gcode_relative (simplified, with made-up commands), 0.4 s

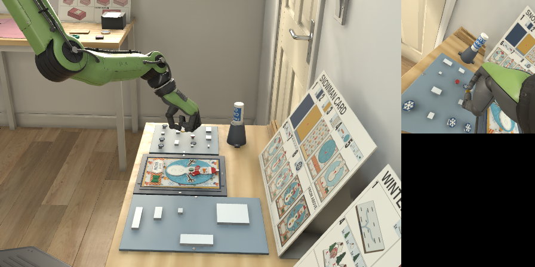R 413 -466 34, -7 6 -100, 43 -90 -8, 1, tips 18 34 106, 18 57 108, 6 44 68, -10 41 60. Base. Camera -601 -1145 645, 76 47 -45, 53 -85 2

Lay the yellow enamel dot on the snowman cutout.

G91 G1 X-41.6 Y-25.9 Z1.9 A-1.1 B0.8 C-15.5 S0.0
